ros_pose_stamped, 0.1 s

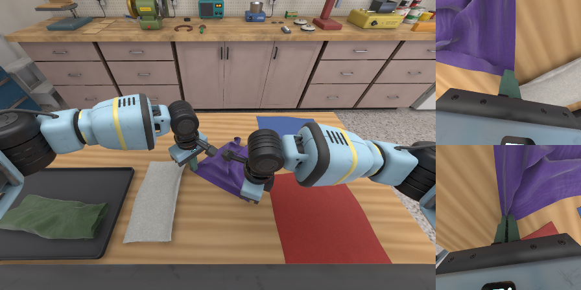R 391 -93 881, 2 2 -100, 94 -35 1, 3. L 494 83 875, -2 -3 -100, -69 72 0, 0. Base. Head 0 49. Camera 169 0 1357, 66 0 -75, 0 -100 0
right_pose: {position: {x: 0.3908, y: -0.0929, z: 0.8809}, orientation: {x: -0.821, y: -0.571, z: -0.012, w: 0.002}}
right_gripper: {position: 0.0027}
left_pose: {position: {x: 0.4944, y: 0.0826, z: 0.8748}, orientation: {x: 0.371, y: -0.928, z: 0.008, w: 0.016}}
left_gripper: {position: 0.0000}
base: {forward: 0.0000, left: 0.0000, turn_left: 0.000}
head: {pan: -0.001, tilt: 0.849}

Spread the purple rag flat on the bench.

right_pose: {position: {x: 0.3888, y: -0.0969, z: 0.8809}, orientation: {x: -0.821, y: -0.571, z: -0.011, w: 0.002}}
right_gripper: {position: 0.0056}
left_pose: {position: {x: 0.4946, y: 0.0830, z: 0.8740}, orientation: {x: 0.371, y: -0.928, z: 0.008, w: 0.016}}
base: {forward: 0.0000, left: 0.0001, turn_left: 0.000}
